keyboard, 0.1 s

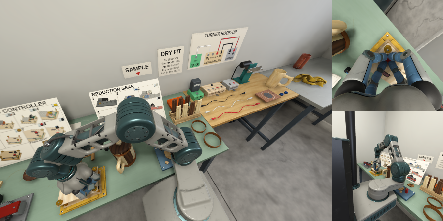R -342 618 145, 0 100 0, -93 0 -37, 10, tips 0 -14 157, 15 0 157, 0 15 157, -15 0 157. Base. Camera 698, 0 71 70, 100 0 0

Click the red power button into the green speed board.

> x10 index 0 0 -1
